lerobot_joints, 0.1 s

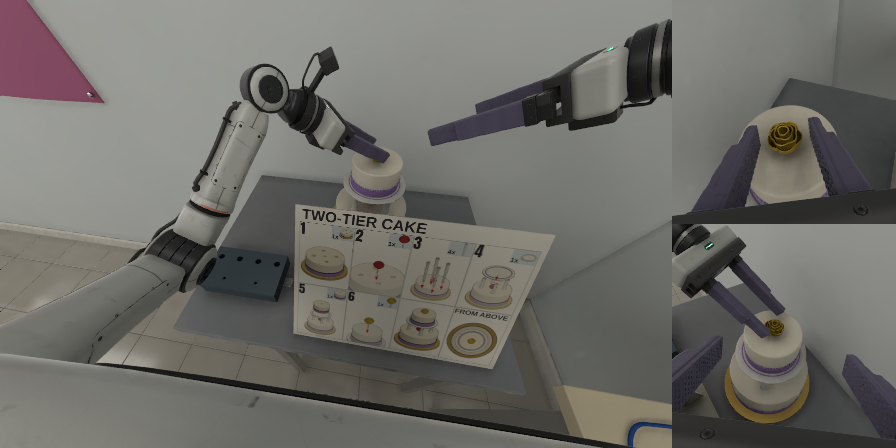R joints 89 63 -65 115 -85 60 7, 524 -147 374, 54 58 -61, 74 -68 0, 128. L joints 50 9 -24 90 57 -81 158, 603 -21 265, 39 -72 -57, -88 -47 -1, 52. Torso joints 384. Base. Camera 146 9 548, 63 8 -77, 13 -99 0
{"right_j1.pos": 89.2, "right_j2.pos": 63.1, "right_j3.pos": -64.8, "right_j4.pos": 115.0, "right_j5.pos": -85.4, "right_j6.pos": 60.0, "right_j7.pos": 7.0, "right_grip.pos": 100, "left_j1.pos": 50.5, "left_j2.pos": 9.5, "left_j3.pos": -24.2, "left_j4.pos": 90.3, "left_j5.pos": 57.2, "left_j6.pos": -80.8, "left_j7.pos": 158.0, "left_grip.pos": 41, "t1.pos": 384.3, "forward.pos": 0.0, "left.pos": 0.0, "turn_left.pos": 0.0}

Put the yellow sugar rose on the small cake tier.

{"right_j1.pos": 89.2, "right_j2.pos": 63.1, "right_j3.pos": -64.8, "right_j4.pos": 115.0, "right_j5.pos": -85.4, "right_j6.pos": 60.0, "right_j7.pos": 7.0, "right_grip.pos": 100, "left_j1.pos": 53.6, "left_j2.pos": 11.7, "left_j3.pos": -21.3, "left_j4.pos": 92.5, "left_j5.pos": 60.5, "left_j6.pos": -86.2, "left_j7.pos": 159.9, "left_grip.pos": 72, "t1.pos": 384.3, "forward.pos": 0.1, "left.pos": 0.0, "turn_left.pos": 0.0}
